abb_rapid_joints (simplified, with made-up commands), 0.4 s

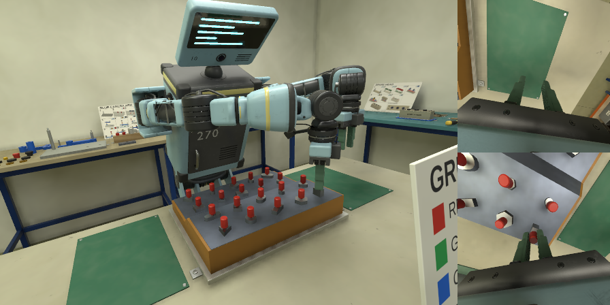R joints 117 -9 -91 49 -87 90 -160, 572 71 102, -1 1 -100, -61 79 1, 15. L joints 135 63 -106 111 -81 89 -132, 458 330 137, 0 1 -100, -1 100 1, 34. Torso joints 424. Base. Camera 965 -391 378, -86 43 -29, 47 88 -7
T_ROB_R: MoveAbsJ [117.1,-8.6,-91.2,48.9,-86.6,90.4,-160.0], v10, fine, tool0;
T_ROB_R: g_MoveTo 15.2;
T_ROB_L: MoveAbsJ [134.9,62.7,-105.8,111.5,-80.9,89.1,-131.9], v10, fine, tool0;
T_ROB_L: g_MoveTo 33.9;
Set_torso [423.9];
Set_base [0.0,0.0,0.0];

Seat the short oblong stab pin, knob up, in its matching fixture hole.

T_ROB_R: MoveAbsJ [116.2,-8.6,-91.6,49.0,-87.1,89.5,-160.0], v30, fine, tool0;
T_ROB_R: g_MoveTo 11.1;
Set_base [0.0,0.1,0.0];
